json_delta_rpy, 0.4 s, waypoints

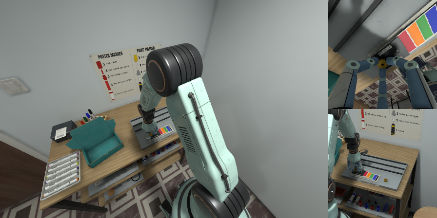R 412 -28 60, 0 0 -100, -98 -17 0, 20, tips 0 -18 145, 16 9 145, -15 9 145. Base. Camera 36 159 713, 55 -45 -70, -63 -78 0

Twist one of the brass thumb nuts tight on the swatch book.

{"arm": {"position": {"x": 0.0, "y": 0.1, "z": 1.0}, "rotation": {"roll": 0.1, "pitch": 0.0, "yaw": -2.7}, "grip": 0.04, "thumb": {"thumb_x": 0.0, "thumb_y": 5.5, "thumb_z": -2.6}, "index": {"index_x": -8.5, "index_y": -3.8, "index_z": -3.9}, "middle": {"middle_x": 6.8, "middle_y": -5.4, "middle_z": -3.6}}}
